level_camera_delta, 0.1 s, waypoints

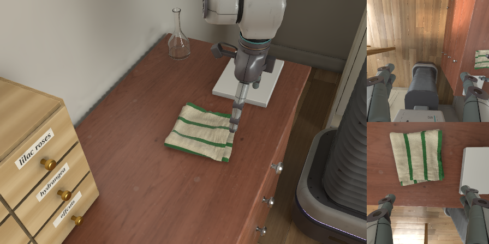R 108 527 574, -5 100 3, 37 -1 93, 126, tips 0 -75 145, 12 73 147, -12 74 146. L 399 276 346, 0 100 0, -89 0 45, 126, tips 0 75 145, 12 -74 147, -12 -74 147. Camera 634, -3 71 70, 100 4 0

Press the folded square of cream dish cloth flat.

R505508499507500514499t500500500i500500500m500500500 L500500500500500500500
